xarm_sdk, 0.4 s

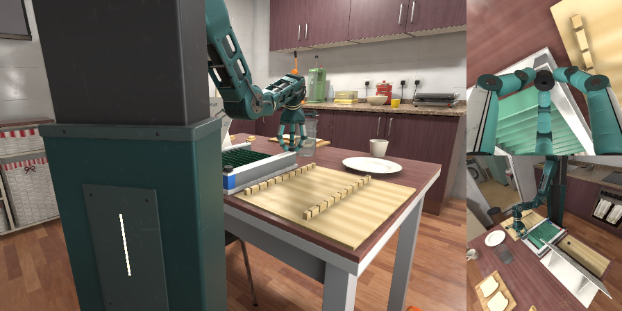R 549 -198 86, 0 0 -100, -100 -1 0, 26, tips 0 -22 153, 19 11 153, -18 11 153. Base. Camera -450 -238 322, 93 25 -26, 26 -97 -2
arm.set_servo_cartesian([548.9, -198.1, 86.3, 179.9, 0.1, -89.5])
arm.set_gripper_position(152)
arm.move_thumb(0.0, -21.7, 153.2)
arm.move_index(18.9, 10.9, 152.9)
arm.move_middle(-18.2, 10.5, 152.9)
base.move(0.0, 0.0, 0.0)

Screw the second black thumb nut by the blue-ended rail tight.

arm.set_servo_cartesian([549.5, -199.0, 85.8, 179.8, 0.2, -36.9])
arm.set_gripper_position(184)
arm.move_thumb(0.0, -24.7, 153.2)
arm.move_index(20.3, 11.6, 152.9)
arm.move_middle(-21.2, 12.5, 152.9)
